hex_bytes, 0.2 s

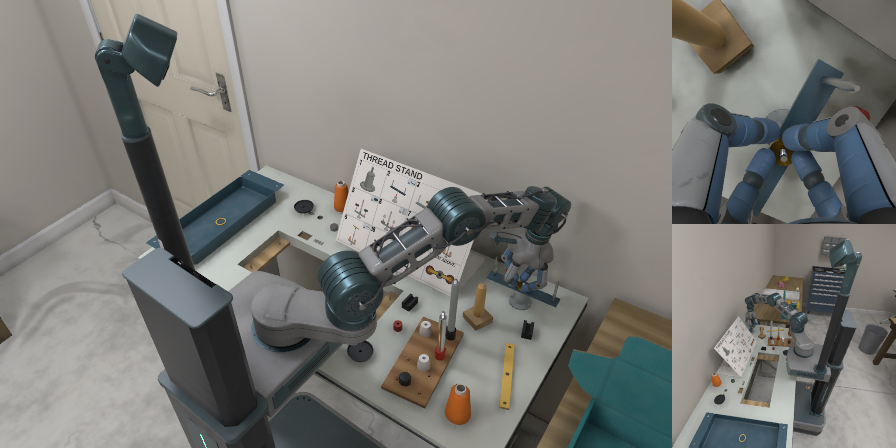R 408 1122 1055, -13 99 4, 80 8 59, 24, tips 0 -19 153, 11 0 150, 0 24 157, -25 0 157. Base. Camera 1206, -4 65 76, 100 7 0

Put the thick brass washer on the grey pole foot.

800800800800800800F1580087D7C374F8007A780075C7A08A680079A800800800
